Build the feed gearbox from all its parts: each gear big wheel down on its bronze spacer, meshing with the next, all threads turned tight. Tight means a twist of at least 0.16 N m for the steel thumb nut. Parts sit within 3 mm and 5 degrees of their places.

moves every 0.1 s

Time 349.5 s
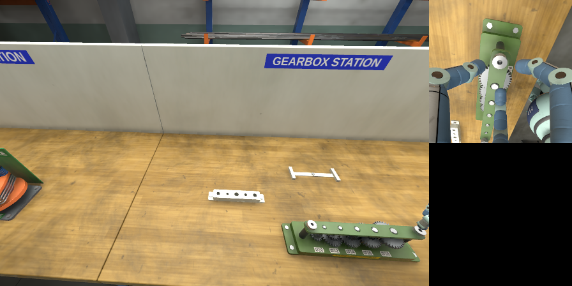C542 R655613296500600501461501408045t500469646i527515646m474515646e586518254

R499458482
R499462475
R499472471
R498481472
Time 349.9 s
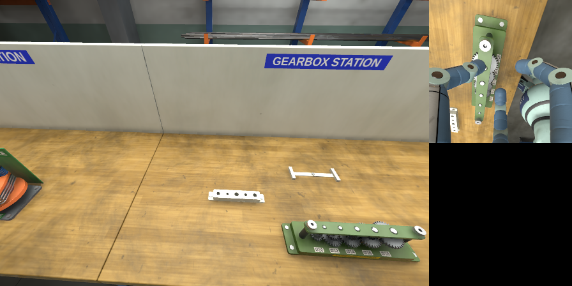C542 R654598287500600501461501408045t500469646i527515646m474515646e579513248

R499489478
R499495486
R500498494
hold
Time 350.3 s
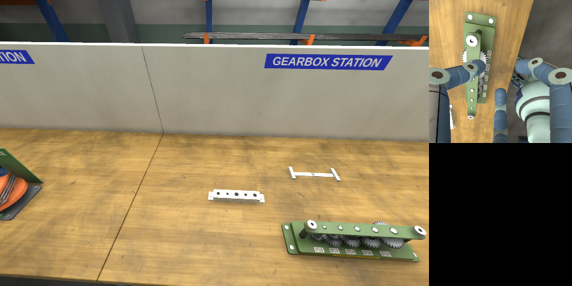C542 R654594280500600501461501408045t500469646i527515646m474515646e576512245

hold
hold
hold
hold
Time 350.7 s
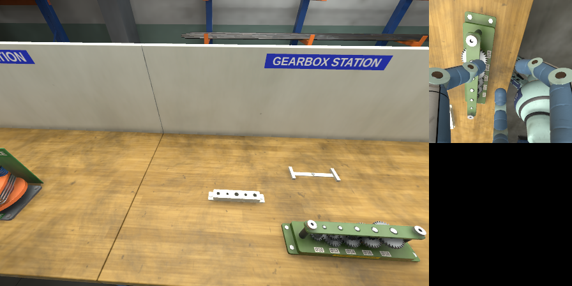C542 R654594280500600500461500408045t500469646i527515646m474515646e576512245

hold
hold
hold
hold
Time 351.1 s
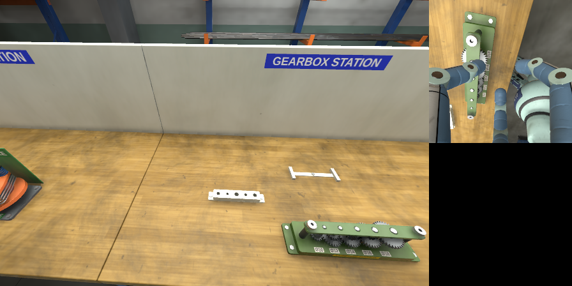C542 R654594280500600500461500408045t500469646i527515646m474515646e576512245

done
